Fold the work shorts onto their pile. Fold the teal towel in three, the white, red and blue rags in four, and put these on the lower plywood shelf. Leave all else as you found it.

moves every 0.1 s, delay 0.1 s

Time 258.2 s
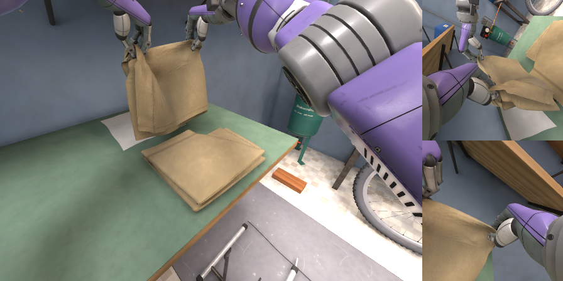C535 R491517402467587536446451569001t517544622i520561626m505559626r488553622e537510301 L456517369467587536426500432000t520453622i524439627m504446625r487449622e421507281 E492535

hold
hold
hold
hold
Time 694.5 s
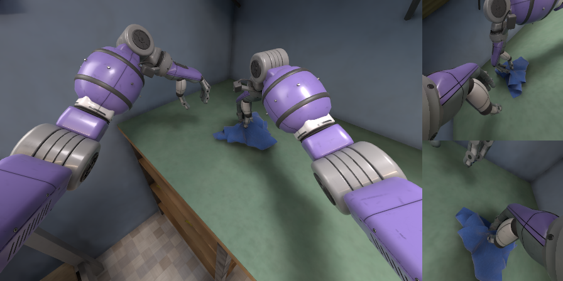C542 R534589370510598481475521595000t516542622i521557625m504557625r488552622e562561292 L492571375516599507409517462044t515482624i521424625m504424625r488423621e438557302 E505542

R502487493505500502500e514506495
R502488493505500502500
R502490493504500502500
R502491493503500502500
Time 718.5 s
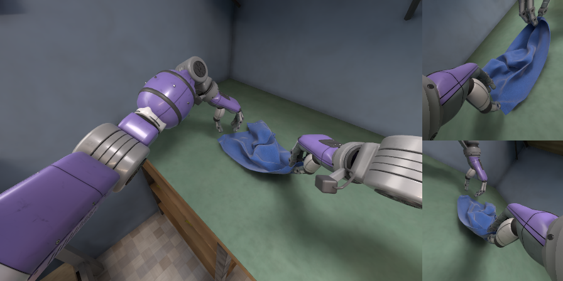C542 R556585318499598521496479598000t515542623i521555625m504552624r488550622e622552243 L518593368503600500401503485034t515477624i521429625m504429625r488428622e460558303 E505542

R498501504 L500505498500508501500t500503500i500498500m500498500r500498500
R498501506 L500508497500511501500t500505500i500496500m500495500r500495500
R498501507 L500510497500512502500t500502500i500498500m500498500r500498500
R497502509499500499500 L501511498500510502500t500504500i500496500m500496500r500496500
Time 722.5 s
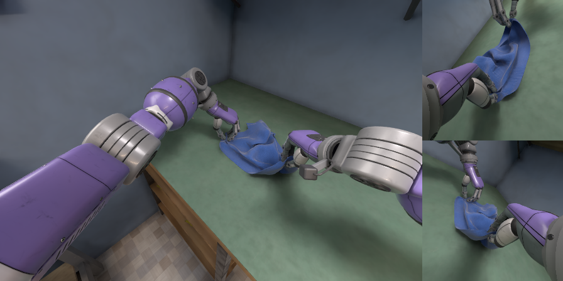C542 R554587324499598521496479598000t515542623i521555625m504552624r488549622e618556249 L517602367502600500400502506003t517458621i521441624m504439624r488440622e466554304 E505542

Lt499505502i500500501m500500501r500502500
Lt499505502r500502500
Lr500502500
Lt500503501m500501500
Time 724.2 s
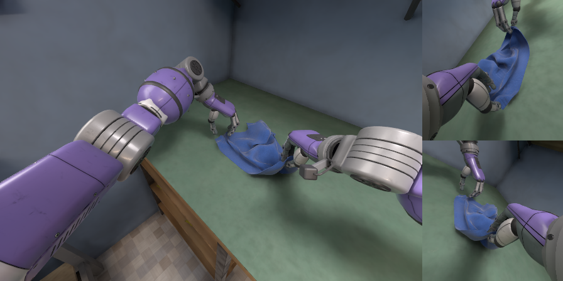C542 R554587324499598521496479598000t515542623i521555625m504552624r488549622e619556249 L514595367501600500400501506034t515478624i521429626m504429626r488428622e464552304 E505542

L496504501500501499500t500499500m500501500r500501500
L494506501
L495507501500501499500
L497509500500501499500
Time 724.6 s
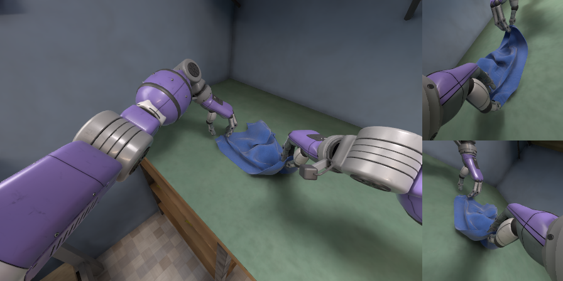C542 R554587324499598521496479598000t515542623i521555625m504552624r488549622e619556249 L512597367502600500400502507033t515477624i521429626m504429625r488429622e463552304 E505542

L500509500
L500509500
L500507500
L500504500
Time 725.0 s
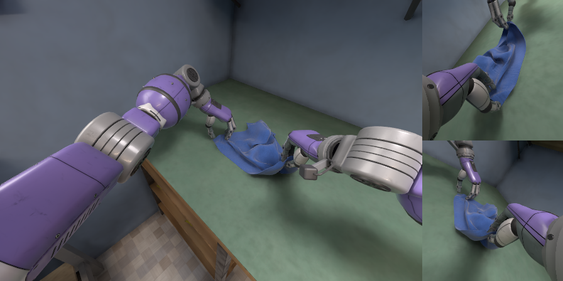C542 R554587324499598521496479598000t515542623i521555625m504552624r488549622e619556249 L512601367503600499400503508033t515477624i521429626m504429625r488429622e463553304 E505542

hold
hold
L500501500
hold
L500502500t500501500
hold
L500503500
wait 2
Lt499500500
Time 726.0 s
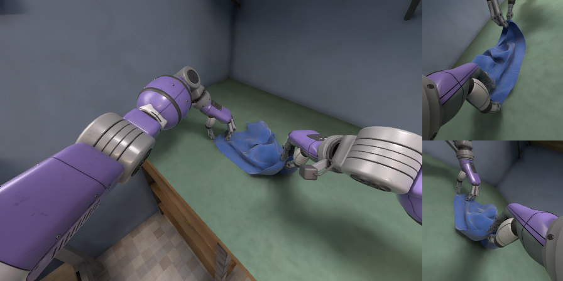C542 R554587324499598521496479598000t515542623i521555625m504552624r488549622e619556249 L512601367502600500400502508033t515477624i521429626m504429625r488429622e464553304 E505542

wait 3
L500503500500500502500
hold
L500503500500500501500
Lm500499500
hold
hold
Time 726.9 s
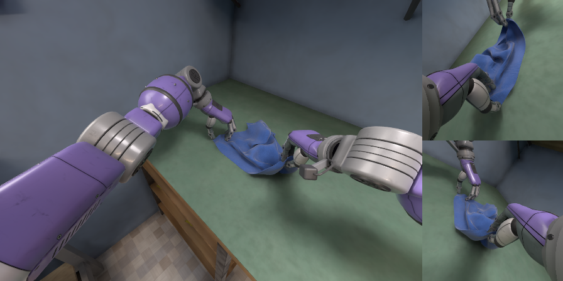C542 R554587324499598521496479598000t515542623i521555625m504552624r488549622e619556249 L512602367500600500400500508033t515477624i521429626m504429625r488429622e464553304 E505542

hold
hold
L500503500500500501500
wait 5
Li499500500
hold
hold
L499503500t500496500i500502500m500501500r500505500
L498503500t501489498i500506499m500503499r500506500
Lt502481496i500511498m500505499
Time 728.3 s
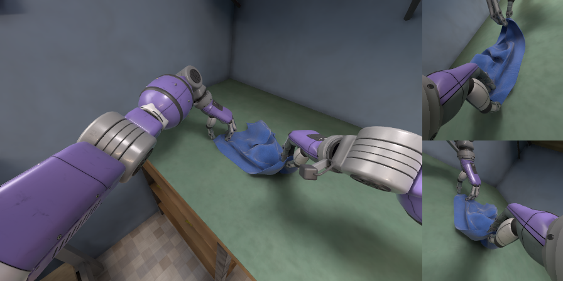C542 R554587324499598521496479598000t515542623i521555625m504552624r488549622e619556249 L512602367500600500400500508033t515477624i521429625m504430625r488430622e464553304 E505542

L497503500t502481495i500512497m500506499r500503500
L496503501i500510497m500505499r500503500
L496502501i500506499m500504500r500504500
Li500504500m500504500
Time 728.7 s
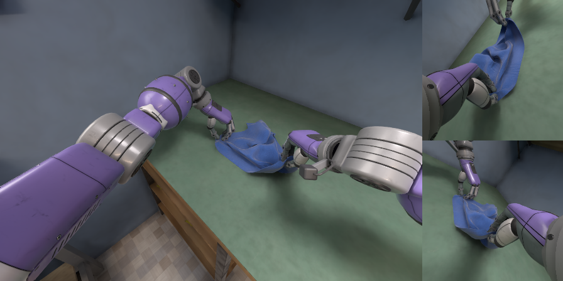C542 R554587324499598521496479598000t515542623i521555625m504552624r488549622e619556249 L511602367500600500400500508005t517457620i521440623m504435624r488436622e464553304 E505542

L497502500t500499500r500503500
Lt500497499i500504499m500504499r500503500
L497502500t499499501i500503500m500503500r500503500
L497503500t500498500i500504499m500503500
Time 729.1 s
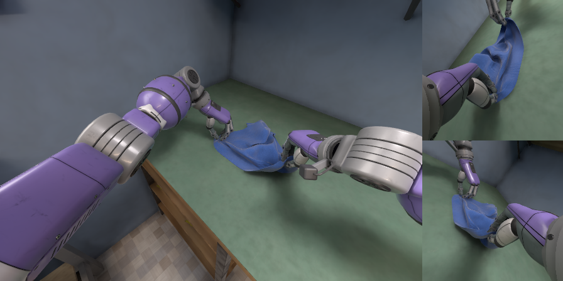C542 R554587324499598521496479598000t515542623i521555625m504552624r488549622e619556249 L510602367500600500400500508002t517457620i521442624m504439624r488440622e463553304 E505542

L496503500r500502500
Lt499500500i500503499m500502500r500502500
Lt499503501i500502500m500501500r500502500
Lt499505502i500501500
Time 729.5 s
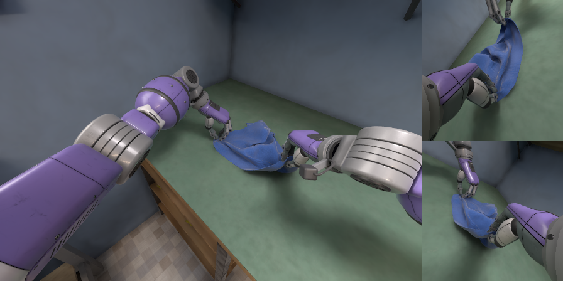C542 R554587324499598521496479598000t515542623i521555625m504552624r488549622e619556249 L510602367500600500400500508002t516457621i521441624m504440624r488443622e463554304 E505542

Lt499506502i500500501m500499500
Lt499505502m500499501
Lr500501500
Lt500502501i500499500
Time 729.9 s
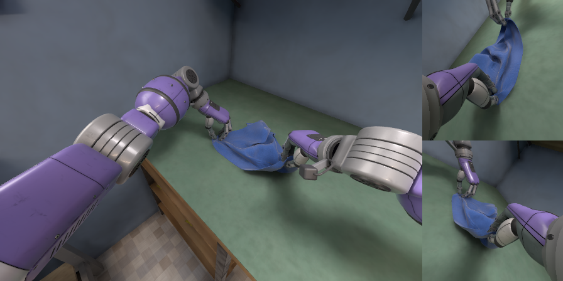C542 R554587324499598521496479598000t515542623i521555625m504552624r488549622e619556249 L510602367500600500400500508008t515463624i521441625m504440625r488445622e463554304 E505542

hold
L499503500
L499499500t500503501r500499500
L499494500499500500500t500504501i500498501m500498501r500495500
L498491500t500510501i500491501m500492501r500491500
L497489500500500499500t500503500i500497500m500498500r500494500
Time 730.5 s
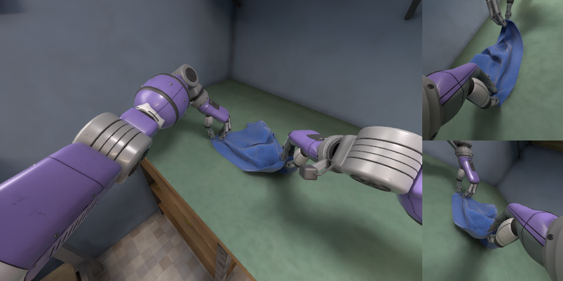C542 R554587324499598521496479598000t515542623i521555625m504552624r488549622e619556249 L509600367500600499400500508016t515468625i521438625m504437626r488440622e462553304 E505542

L494490500t500507500i500494500m500495500r500491500
L492491500t500509500i500491500m500492500r500489500
L494495500t500510500i500490500m500490500r500489500
Lt500507500r500493500
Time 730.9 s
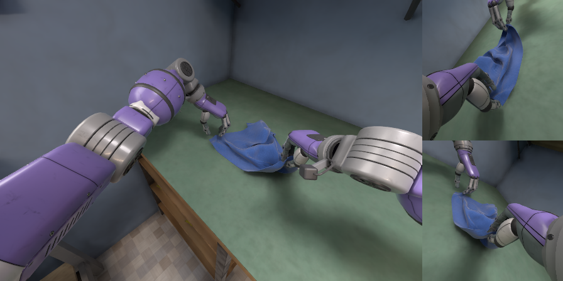C542 R554587324499598521496479598000t515542623i521555625m504552624r488549622e619556249 L506596367501600500400501508035t515478625i521428625m504428626r488428622e459553304 E505542

hold
hold
L504500499500500497500t500501500r500499500
L507500498500501494500t500502500i500498500m500498500r500498500
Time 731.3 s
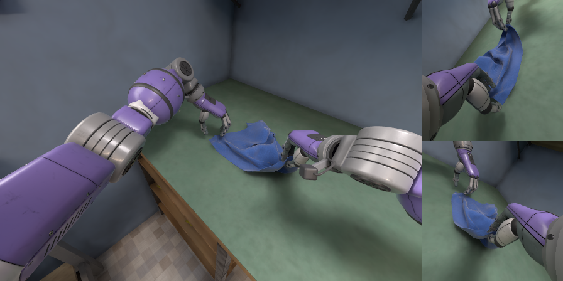C542 R554587324499598521496479598000t515542623i521555625m504552624r488549622e619556249 L507596367502600500400502508041t515481625i521425625m504425625r488425622e459554304 E505542

L508502498500501492500t500503500i500497500m500497500r500497500
L507503498499501491500i500498500m500498500r500498500
L504505498499501493500t500503500i500498500m500498500r500498500
L502505499500500495500
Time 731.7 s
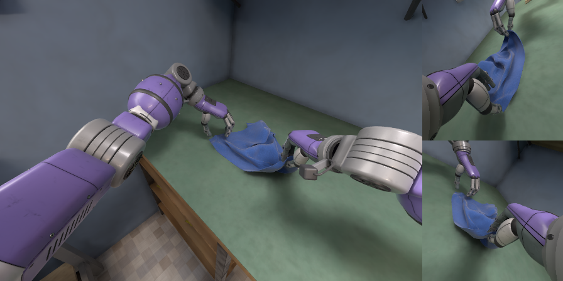C542 R554587324499598521496479598000t515542623i521555625m504552624r488549622e619556249 L510597366513599498401514509046t515484625i521423625m504423626r488422622e459556304 E505542

L500507500t500501500
L499508500
L500505500
hold
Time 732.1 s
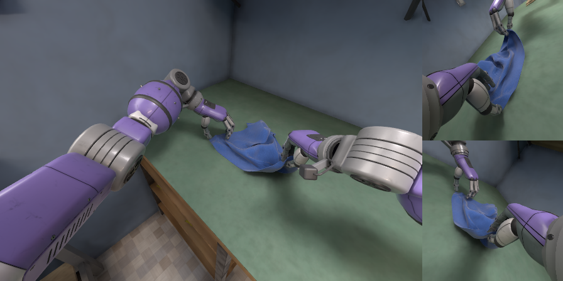C542 R554587324499598521496479598000t515542623i521555625m504552624r488549622e619556249 L510600366516599499402516509048t515485625i521422625m504422626r488421622e459558303 E505542

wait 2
L500501500
L500502500
L500503500
L500503500
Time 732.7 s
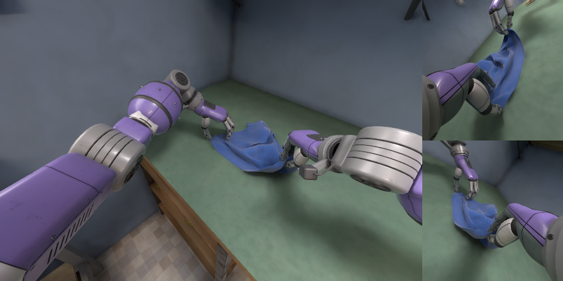C542 R554587324499598521496479598000t515542623i521555625m504552624r488549622e619556249 L510600366515599499402515509048t515485625i521422625m504422626r488421622e459558303 E505542

L500504500
hold
L500503500
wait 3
L501503499499501499500t500501500
L502503499
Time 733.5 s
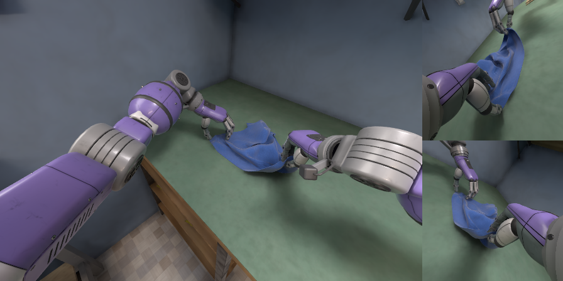C542 R554587324499598521496479598000t515542623i521555625m504552624r488549622e619556249 L510600367515599499402515509048t515484624i521422625m504422626r488421622e459558303 E505542

L503503498
L504503498
L504503498
L505503498t501498500
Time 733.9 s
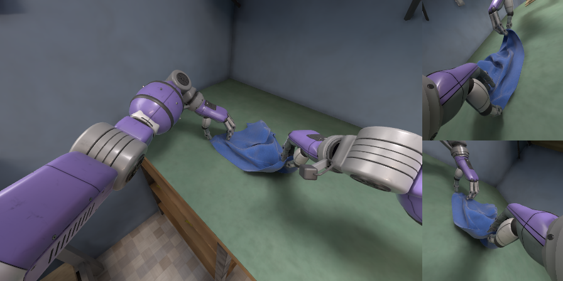C542 R554587324499598521496479598000t515542623i521555625m504552624r488549622e619556249 L511600366515599498402515510051t514487624i521422625m504422626r488421622e460557303 E505542

L505503498t501497500
L504503498t502496500
L504504499t502495500
L504503499
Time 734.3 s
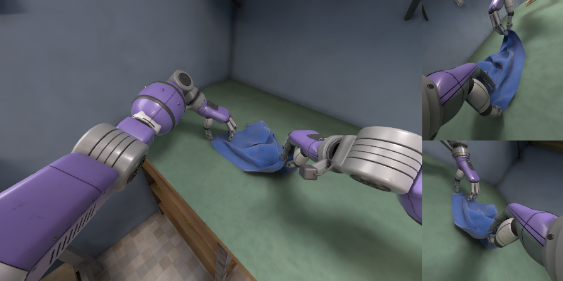C542 R554587324499598521496479598000t515542623i521555625m504552624r488549622e619556249 L513600366515599498402515510051t514488624i521422625m504422626r488421622e460558303 E505542

L504503498t502494500
Lt502494500
hold
Lt502495500
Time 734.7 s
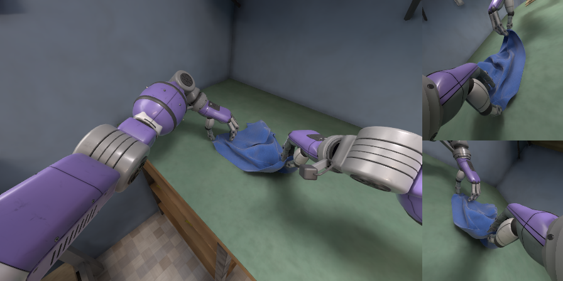C542 R554587324499598521496479598000t515542623i521555625m504552624r488549622e619556249 L514600365515599498402515510048t515485624i521422625m504422626r488421622e461558303 E505542

hold
L501503500500498499500
L502503502500495499500
L503503503500492499500t501498500
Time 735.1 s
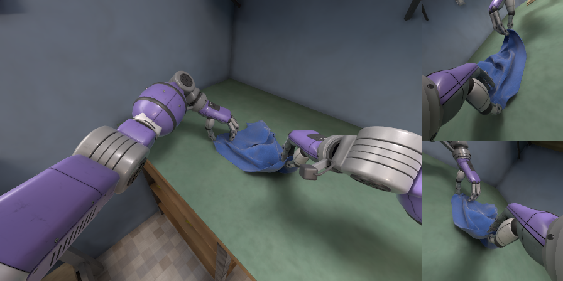C542 R554587324499598521496479598000t515542623i521555625m504552624r488549622e619556249 L514600365516599499402516508047t515483624i521422625m504422626r488421622e460559303 E505542

L504503503499491499500
L504503503499491499500
L504503503500491500500t500498500
L503503503500491500500t500498500
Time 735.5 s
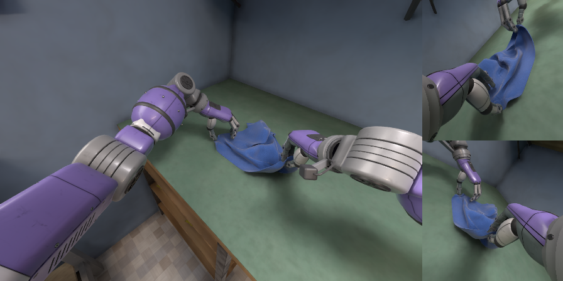C542 R554587324499598521496479598000t515542623i521555625m504552624r488549622e619556249 L515600367516599501401516494047t516484624i521422625m504422626r488421622e458564301 E505542

L503503502500492499500t499499500
L503503503500491499500
L503504503500491499500
L503504503500491499500
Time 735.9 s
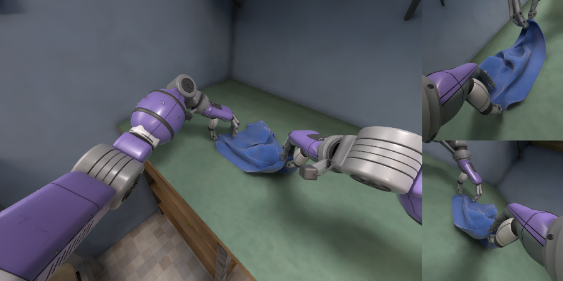C542 R554587324499598521496479598000t515542623i521555625m504552624r488549622e619556249 L516600368516599503403516483048t516485625i521422625m504422626r488421622e457567300 E505542

L503503503500491499500t499498500
L503503503500493500500t499497500
hold
Lt499496499
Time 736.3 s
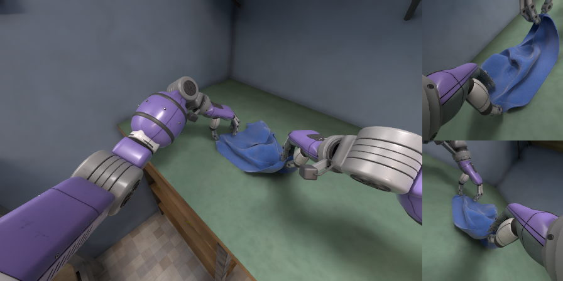C542 R554587324499598521496479598000t515542623i521555625m504552624r488549622e619556249 L517600369515599504405515472049t515486625i521422625m504422626r488421622e456569298 E505542

hold
Lt499497499
Lt499498500
R500497501 L500502500500500499500
R500491502499499500500
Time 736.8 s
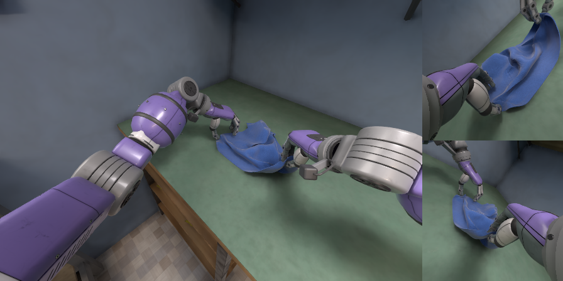C542 R554587324499598521496479598000t515542623i521555625m504552624r488549622e619556249 L517600369515599504405516472047t515484624i521422625m504422626r488421622e456570298 E505542

R499485503499498500500
R498483503499498500500 Lt499499500
R498482504498498500500
R497480505498498500500 Lt500500501
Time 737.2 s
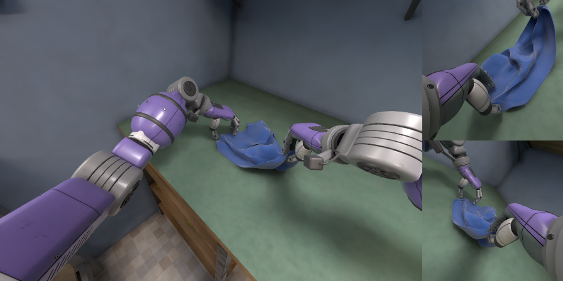C542 R554580325499598519493481598000t515542623i521555625m504552624r488549622e618553252 L517600369515599504405516472047t515484624i521422625m504422626r488421622e455570298 E505542

R496479505498498500500e498489511
R496479505498498500500
R495478506498498500500
R494477507499498500500
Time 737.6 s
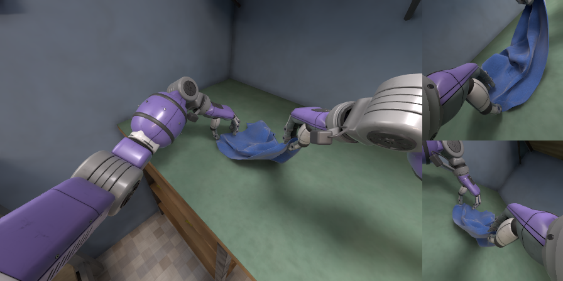C542 R552571327498599516490484598000t515542623i521555625m504552624r488549622e616549257 L517600369515599505405516472047t515484625i521422625m504422626r488421622e455570298 E505542

R493476508499497500500 Lt500501500
R492477509498497500500
R491478509498498499500
R490480509499498499500
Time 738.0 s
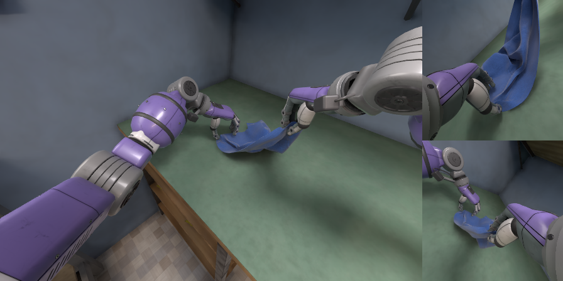C542 R549562330498599514487486598000t515542623i521555625m504552624r488549622e614546263 L517600369515599505405516472047t515484625i521422625m504422626r488421622e456570298 E505542

R490482509499498500500 L500503500
R490482510 Lt500501500
R490484510499499500500 Lt500502499
R490486509499498500500
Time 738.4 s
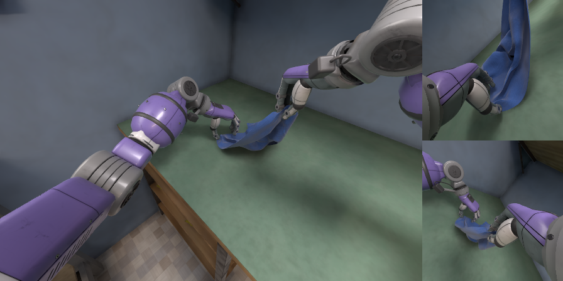C542 R545554334498599512485487598000t515542623i521555625m504552624r488549622e609543270 L517600369515599505405516472047t515484625i521422625m504422626r488421622e456570298 E505542

R491487508499498500500
R491487507499499500500
R493491506
Lt500501501
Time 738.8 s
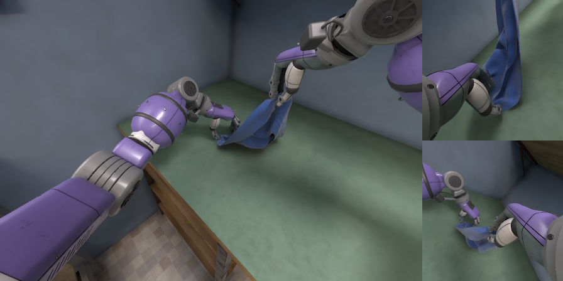C542 R541548338498599510482489598000t515542623i521555625m504552624r488549622e603539277 L517600369515599505405516472048t515485624i521422625m504422626r488421622e456570298 E505542

hold
hold
hold
hold
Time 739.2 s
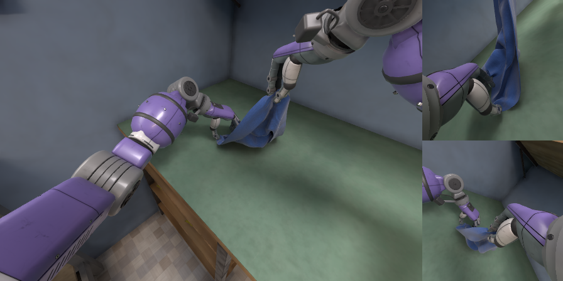C542 R540547338498599511482489598000t515542623i521555625m504552624r488549622e603539277 L517600369515599505405516472048t515484624i521422625m504422626r488421622e456570298 E505542

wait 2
R500499500
R500497500 Lt500502501
R500495500
R501494500
R501494500
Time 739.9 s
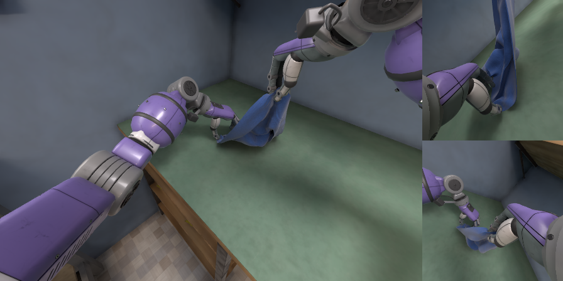C542 R540545338498599511482489598000t515542623i521555625m504552624r488549622e603538277 L517600369515599505405516472048t515484625i521422625m504422626r488421622e456570298 E505542

R501495499
R500495499 Lt501502500
R500494500
R500494500500499499500 Lt501502499
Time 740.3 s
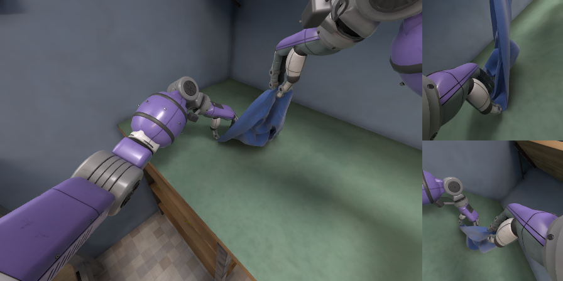C542 R541543338498599511482489598000t515542623i521555625m504552624r488549622e602537277 L517600369515599505405516472048t515484625i521422625m504422626r488421622e456570298 E505542

R501494500
R501495500
R501495499 Lt500503500
R501496499
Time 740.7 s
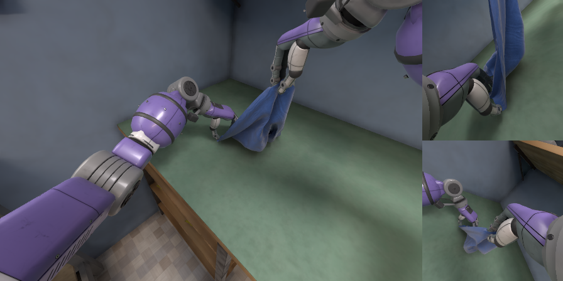C542 R541541337499599511481489598000t515542623i521555625m504552624r488549622e602536278 L517600369515599505405516472048t515485624i521422625m504422626r488421622e456570298 E505542

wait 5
Lt500502501
hold
hold
R499500501 L495498503500499499500t500503501
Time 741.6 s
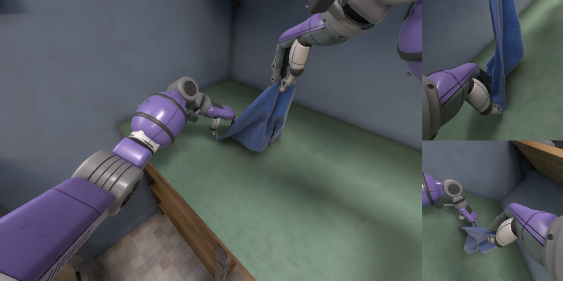C542 R541540337499599511481489598000t515542623i521555625m504552624r488549622e602535278 L517600369515599505405516472048t515485624i521422625m504422626r488421622e456570298 E505542

R498500502 L491493507500497499500i500499500m500499500r500499500
R498499502 L489490508500496499500t500503500
R498499502499501501500 L490488507500497499500t500500499r500499500
R498500502 L491488504500496499500t500499499
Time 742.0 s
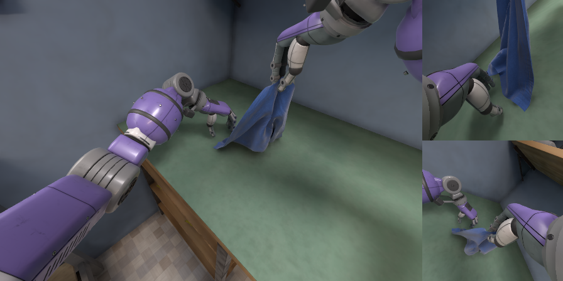C542 R540540338498599510482489598000t515542623i521555625m504552624r488549622e601535278 L514597372516599505407517468052t515488625i521421625m504421626r487421622e454568299 E505542

R498500502 L493489501501495499500t500498500
R497499502 L494491497501492499500t500499500
R497499503 L494490495501489498500
R498499503 L493490493501487498500
